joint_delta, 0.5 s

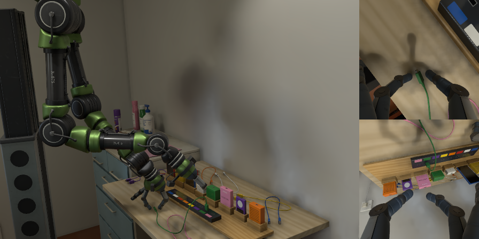R joints 15 -13 99 -9 -40 -104, 507 -270 194, 54 40 -74, -38 90 20, 66, tips 0 -21 145, 12 104 128, -12 21 147. L joints -49 5 57 143 39 45, 372 -24 20, -1 22 -97, 91 -41 -10, 66, tips 0 21 145, 12 -103 128, -12 -21 147. Torso joints 830. Base. Camera 161 -1550 748, 21 95 -23, 97 -23 -5

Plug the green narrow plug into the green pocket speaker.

R500499502500499500501t500500499i500500500m500500500 L501503491503497499467t500483500i500499500m500521495 B500500500
